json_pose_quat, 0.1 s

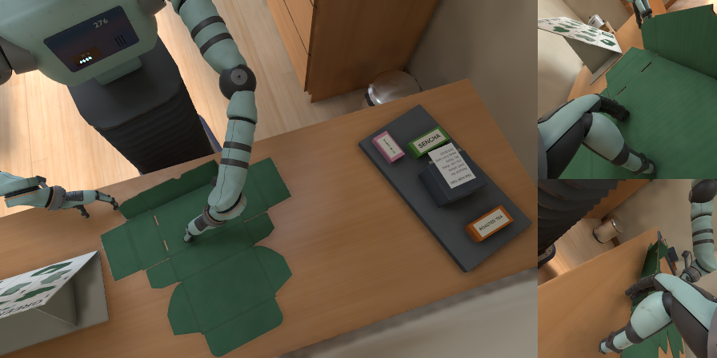R 355 -241 32, 28 -3 -96, 19 98 3, 71, tips 13 -3 105, 18 81 105, 4 81 105. L 556 -14 15, -3 0 -100, 1 100 0, 71, tips 12 2 105, 18 -80 106, 3 -81 105. Base. Camera 842 67 983, -31 15 -94, 51 86 -3
{"right": {"position": [0.355, -0.241, 0.032], "rotation": [0.141, 0.098, 0.985, -0.001], "gripper": 0.071, "thumb": [0.013, -0.003, 0.105], "index": [0.018, 0.081, 0.105], "middle": [0.004, 0.081, 0.105]}, "left": {"position": [0.556, -0.014, 0.015], "rotation": [0.016, -0.006, -1.000, -0.001], "gripper": 0.071, "thumb": [0.012, 0.002, 0.105], "index": [0.018, -0.080, 0.106], "middle": [0.003, -0.081, 0.105]}, "base": [0.000, 0.000, 0.000]}

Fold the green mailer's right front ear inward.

{"right": {"position": [0.377, -0.212, 0.028], "rotation": [0.172, 0.099, 0.980, 0.003], "thumb": [0.013, -0.002, 0.105]}, "left": {"position": [0.555, -0.013, 0.007], "rotation": [0.017, -0.006, -1.000, -0.005], "index": [0.018, -0.081, 0.105], "middle": [0.003, -0.082, 0.106]}}
